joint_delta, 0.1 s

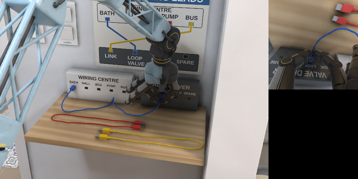R joints 15 34 -7 91 18 41 -132, 813 -237 67, 29 4 -96, -15 99 0, 1, tips 0 -15 176, 30 117 164, 0 9 178, -30 118 163. Torso joints 334. Camera -243 -392 626, 87 21 -44, 24 -97 1

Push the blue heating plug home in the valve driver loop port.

R499504500494499502501499t500506497i500492505m500491496r500492506
